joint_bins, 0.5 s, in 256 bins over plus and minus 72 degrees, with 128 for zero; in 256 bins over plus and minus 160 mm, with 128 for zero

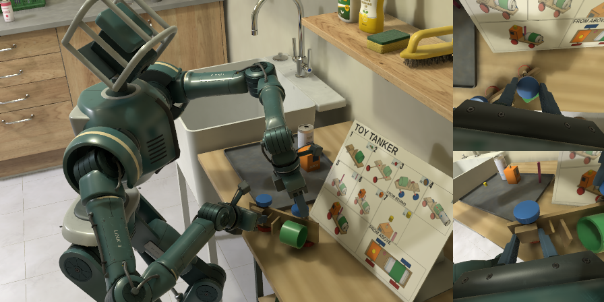R joints 34 49 -62 130 -130 39 3, 366 -13 55, 33 78 -53, 92 -38 0, 39. L joints 99 1 -99 79 -94 85 100, 494 -51 125, 24 9 -97, 38 -93 0, 43. Torso joints 319. Base. Camera 652 -1309 1005, -23 84 -49, 97 22 -7

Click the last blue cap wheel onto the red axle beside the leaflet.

128 128 128 128 128 128 128 66 126 131 127 128 126 126 125 75 128 128 128 128
